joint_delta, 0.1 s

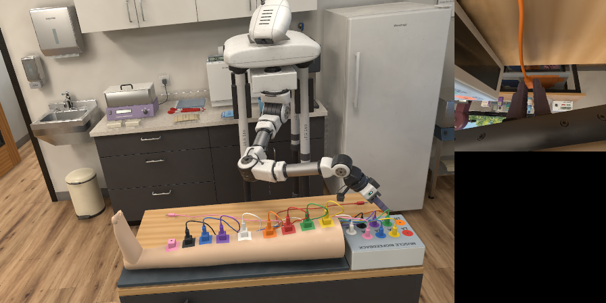R joints 30 70 -81 101 -98 62 148, 750 314 925, 12 65 -75, -98 -5 -20, 11. Torso joints 664. Base. Camera 1872 -174 1712, -91 -4 -42, 0 100 -9

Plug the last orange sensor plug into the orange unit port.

R470575518494517552434489 B500500500
